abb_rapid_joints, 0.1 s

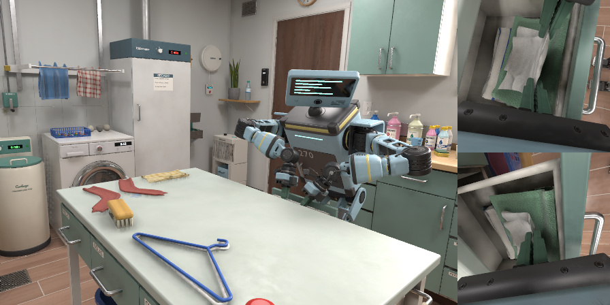R joints 127 1 -107 100 -109 66 14, 459 99 801, 30 17 -94, -95 0 -31, 3. L joints 115 65 -101 126 75 -46 -32, 463 198 800, 28 -46 -85, -95 1 -32, 3. Torso joints 338. Base. Camera 1576 1003 1300, -64 -74 -20, -76 65 3
T_ROB_R: MoveAbsJ [126.6,1.1,-107.3,100.4,-109.0,66.4,14.2], vmax, fine, tool0;
T_ROB_R: g_MoveTo 2.6;
T_ROB_L: MoveAbsJ [115.4,65.5,-101.1,125.9,75.4,-45.7,-31.9], vmax, fine, tool0;
T_ROB_L: g_MoveTo 2.5;
Set_torso [338.3];
Set_base [0.0,0.0,0.0];

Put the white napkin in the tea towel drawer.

T_ROB_R: MoveAbsJ [126.3,1.5,-106.5,100.3,-106.8,66.5,13.0], vmax, fine, tool0;
T_ROB_R: g_MoveTo 17.6;
T_ROB_L: MoveAbsJ [115.8,65.5,-100.9,125.4,79.4,-47.0,-33.4], vmax, fine, tool0;
T_ROB_L: g_MoveTo 12.5;
